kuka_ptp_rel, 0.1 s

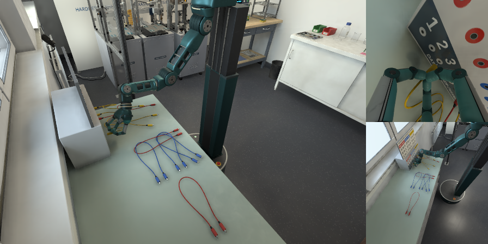R joints -7 36 62 33 -78 53, 691 129 51, 65 2 -76, 40 -86 32, 1, tips 0 -10 137, 5 3 134, -9 5 138. Torso joints 728. Base. Camera 748 990 792, -38 -66 -64, -88 48 2

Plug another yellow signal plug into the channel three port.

PTP_REL {A1 0.01, A2 0.32, A3 -0.61, A4 0.05, A5 0.05, A6 0.00}
GRIP(0.0)
